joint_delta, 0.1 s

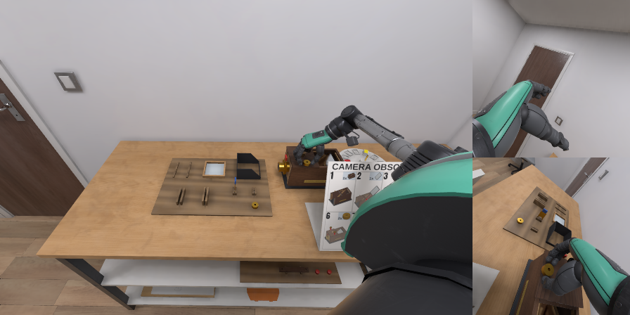R joints 33 61 -26 44 104 -76 -88, 435 -562 146, -1 1 -100, 64 77 0, 29, tips 15 24 124, 24 69 126, 7 69 125, -10 40 66, -21 39 59. L joints 21 43 54 115 82 -73 47, 381 460 681, 69 -71 -15, -69 -58 -44, 96, tips 15 12 123, 21 -106 124, 4 -106 125, -13 -107 122, -28 -104 102. Torso joints 421. Base. Head -30 41. Camera 76 -42 668, 65 -37 -66, -50 -87 0

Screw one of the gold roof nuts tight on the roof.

R502500498501496503505499t500500500i500499499m500500500r500501499l500500500 L500500499499500501500500 B500500500 E501499
